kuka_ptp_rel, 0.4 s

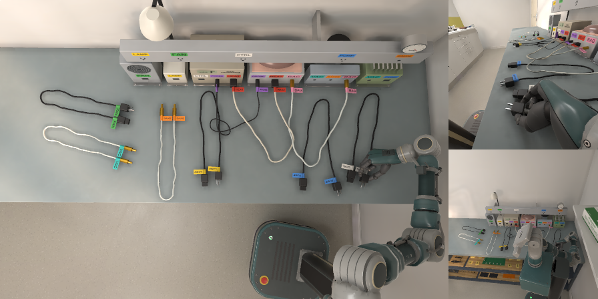R joints -53 10 83 75 102 -107 -61, -91 -449 861, 15 63 -76, 98 -21 2, 11, tips 15 29 124, 15 65 125, 7 44 74, -10 40 65, -21 39 59. Torso joints 759. Base. Camera 416 -284 2125, 2 -13 -99, -98 -18 0

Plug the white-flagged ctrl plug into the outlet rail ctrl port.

PTP_REL {A1 -0.65, A2 -0.33, A3 0.70, A4 1.70, A5 0.85, A6 -0.42, A7 1.48}
GRIP(0.0)
SET_thumb({thumb_x 2.2, thumb_y 17.7, thumb_z -8.6})
SET_index({index_x 3.6, index_y -16.8, index_z -9.4})
SET_middle({middle_x 0.1, middle_y 0.1, middle_z -3.5})
SET_ring({ring_x 0.0, ring_y -0.5, ring_z -2.6})
SET_little({little_x 1.0, little_y -0.4, little_z -2.7})
